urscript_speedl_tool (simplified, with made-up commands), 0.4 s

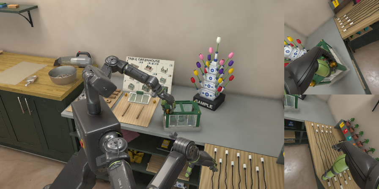R 232 811 682, 0 100 0, 89 0 45, 96, tips 15 -12 123, 21 106 124, 4 106 125, -13 107 122, -28 104 102. L 156 898 1241, 0 100 1, -99 0 12, 18, tips 15 -30 125, 24 -63 126, 7 -63 125, -10 -41 60, -21 -40 55. Base. Camera 1065, -1 53 85, 100 1 0

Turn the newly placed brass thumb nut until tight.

right: speedl(in_tool([0.000, 0.000, 0.000, 0.00, 0.00, 0.00]), a=5)
right: rq_move(0)
right: set_thumb([0.000, 0.000, 0.000])
right: set_index([0.000, 0.000, 0.000])
right: set_middle([0.000, 0.000, 0.000])
right: set_ring([0.000, 0.000, 0.000])
right: set_little([0.000, 0.000, 0.000])
left: speedl(in_tool([-0.003, 0.000, 0.001, -0.01, 0.02, 1.33]), a=5)
left: rq_move(247)
left: set_thumb([0.000, 0.000, -0.001])
left: set_index([0.003, 0.000, 0.000])
left: set_middle([0.000, -0.003, -0.002])
left: set_ring([-0.002, -0.003, -0.002])
left: set_little([-0.001, 0.000, -0.003])
set_base([0.000, 0.000, 0.000])
